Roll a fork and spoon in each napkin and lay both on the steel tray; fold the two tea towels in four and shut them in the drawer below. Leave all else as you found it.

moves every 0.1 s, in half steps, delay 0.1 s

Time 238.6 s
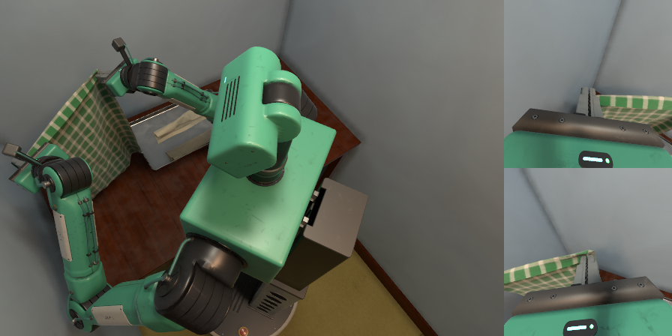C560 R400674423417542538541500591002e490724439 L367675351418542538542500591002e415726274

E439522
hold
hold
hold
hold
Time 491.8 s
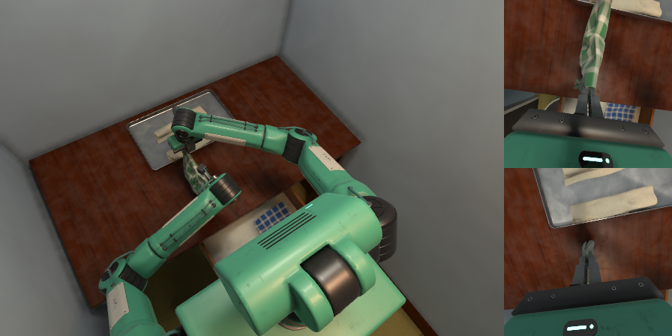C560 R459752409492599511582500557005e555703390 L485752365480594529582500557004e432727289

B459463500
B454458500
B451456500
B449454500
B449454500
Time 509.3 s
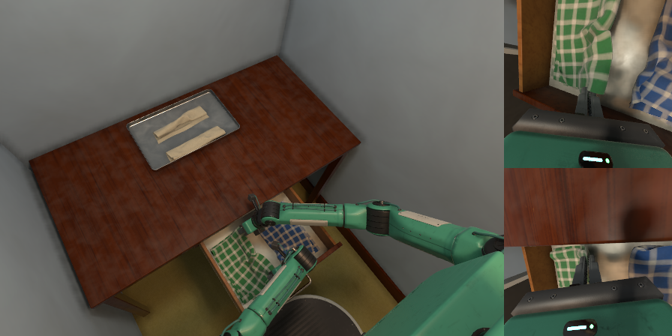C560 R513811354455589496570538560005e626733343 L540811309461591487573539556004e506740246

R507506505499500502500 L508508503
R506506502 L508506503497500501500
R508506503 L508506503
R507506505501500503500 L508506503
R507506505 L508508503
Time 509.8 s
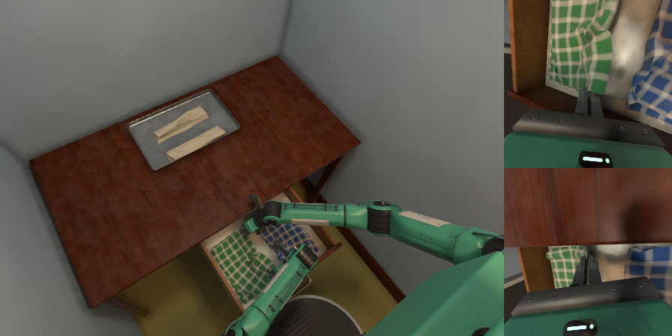C560 R515814355455589496570539560005e627733343 L542814310461591486573540555004e509740248

R507506505 L508506503499500502500
R507506505499500502500 L508506503
R508506503 L508506503
R508506503 L508508503497498501500
R507506505 L508506503
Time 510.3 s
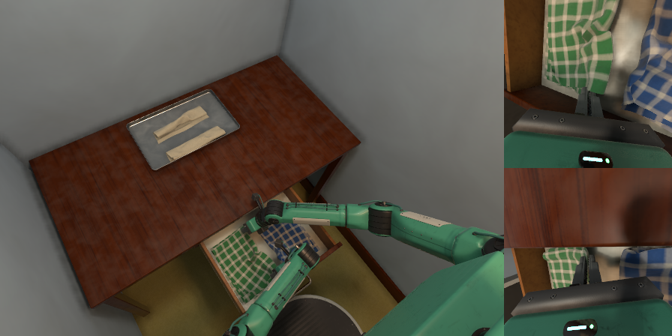C560 R516816356453588495569540560005e628734342 L543816311460591485573541555004e511741249

R507508505499500502500 L508506503
R507506505e498496503 L506508502
R506506502501500503500e499496504 L506508502499500502500
R507506505 L506506502
R508506503499500502500 L508506503497500501500
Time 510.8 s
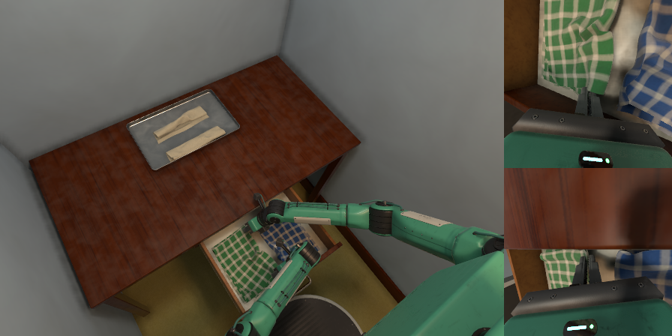C560 R518818357452588494569541560005e629733343 L545818313460590484572542555004e514741251

R507506505498500503500 L507506505497500501500
R507506505 L507506505498500503500
R508506503499498502500 L508506503
R506506502499498502500 L508506503499500502500
R506506502 L506506502499500502500
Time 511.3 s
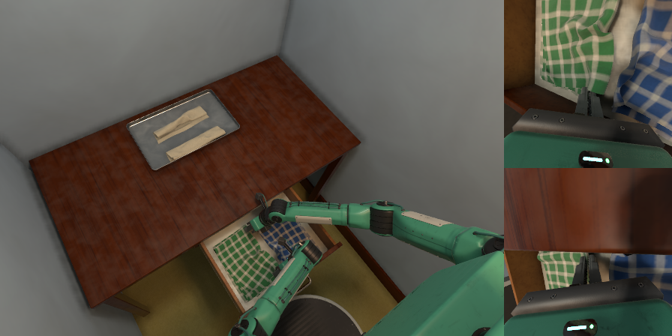C560 R520820358451587493568543560005e629734343 L547820314458589482571544554004e518741253

R504504501501500503500 L503504502
hold
L501500498
hold
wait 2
R501496498500500500510 L501500498500500500510
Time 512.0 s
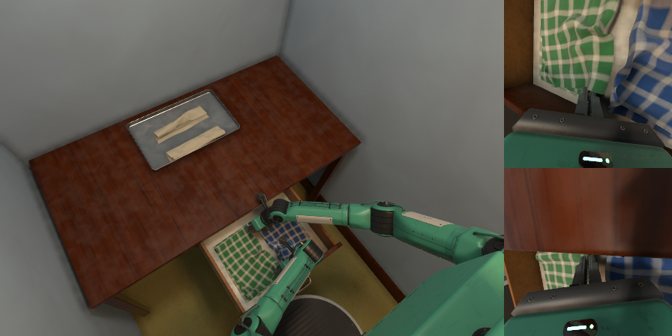C560 R520821359450586492567544560005e630734342 L547821315457588482571546554004e519741255

R501496498500500500512 L501498498500500500514
R503494499
L503496499
R504494498 L503494499e495496507
hold
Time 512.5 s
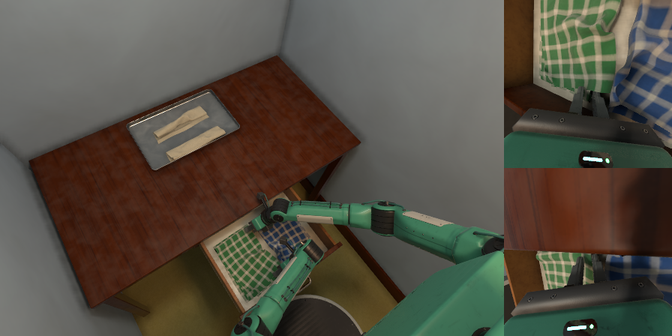C560 R521821359450586492567544560017e631734343 L548821315457588482571546554018e519741255

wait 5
R499498497
hold
hold
hold
R506488499 L504490501501500498500
R510478500501500498503 L508478503502500497503
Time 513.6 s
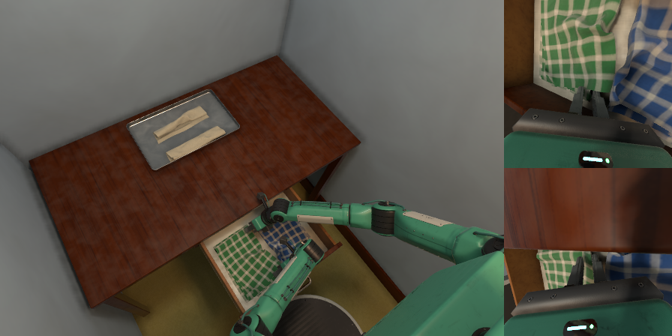C560 R521820359450586492567544560017e632734343 L548821315457588482571545554018e519741255

R514466500501502496500 L511466505502500497500
R519460501502502494500 L513460506503500495500
R518454502505502493500 L514456505506500495500
R518454505505502493500 L511454502508500491500
R514452505505502493500 L509454501511502491500
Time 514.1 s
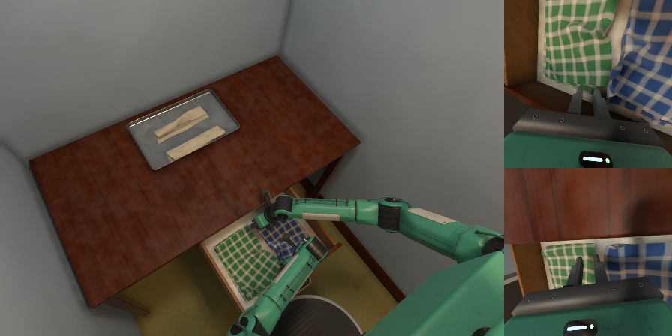C560 R525812360453588495569540560020e637733347 L551812316460591485572541555021e516741255

R514450505506502492500 L508454498511502491500e472492488
R512450503506502492500 L509456497511502491500
R515454506506502492500 L509458497511502491500
R517458507505502493500 L509464497511502491500
R519460508505502493503e510482521 L509468494511500491497
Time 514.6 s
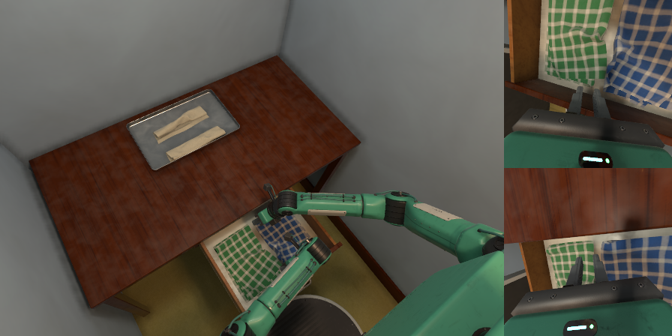C560 R528800361459591500573533560020e641730351 L553801317468595495577529557021e510739251

R524464511505502493500e513482523 L512472489511500491500
R528466512505502493500 L516476484512502493496
R534470514503502492500 L520478477511502495500
R536470518505502493504 L522478474511502495500
R540472520505502493500 L522482471509502494500
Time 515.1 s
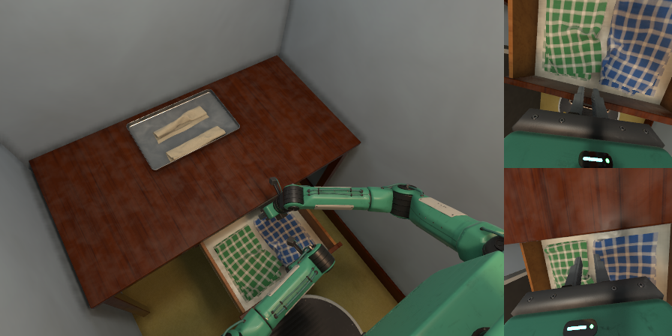C560 R535791365465594504576526560023e646726356 L557794314475597505579517559016e507740245

R543474519505502493500 L523484470509502494497
R541474521505502493500 L526486469511502495500e493502478
R541478521506502492504 L523490470511502495500
R540480520505502493500 L522494471508502496500
R541482518503502495500 L521498473505502496497
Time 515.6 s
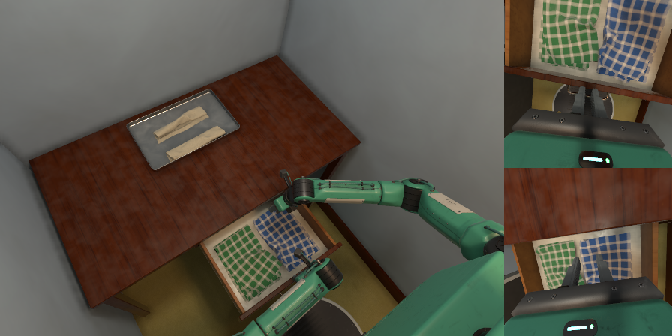C560 R547785371472595509579518559031e656722360 L563790306480597515581508558013e505741237

R542482517503500495500 L519502472504500498500
R542484517503500495503 L520504470504500498500
R543484519503502495500 L523506467
R543486519503502495500e530480513 L521506469503502499500
R544486518503502495500 L520508470504502498500
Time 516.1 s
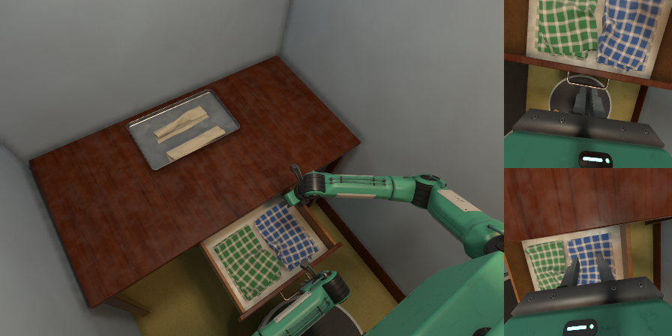C560 R558781376476596512580513559034e664718363 L569792298482597518581504558009e507743231

R544486518503500495504 L520510470504500498497e502502487
R545488519503500495500 L519510472504500498500
R545488519503502495500 L517510475503500499495
R544490518 L515512479503500499500
R544490518502502497503 L512512482504502498500
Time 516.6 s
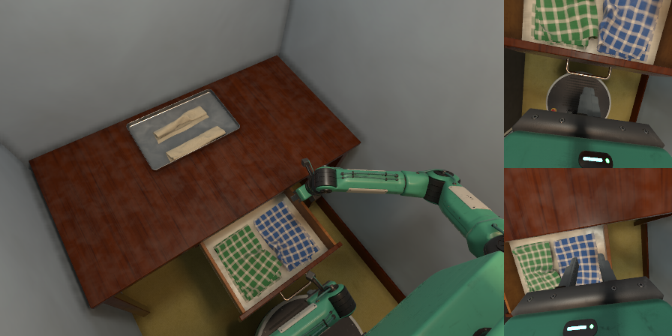C560 R568778381479597515581508558038e672714364 L573794292483596521582502558000e507744228

R544490518503502495500 L509512487
R544490518503500495503 L506514492
R544490518502500497500 L505516493
R545490519502502497500 L503516492
R544492518502502497500 L503518492
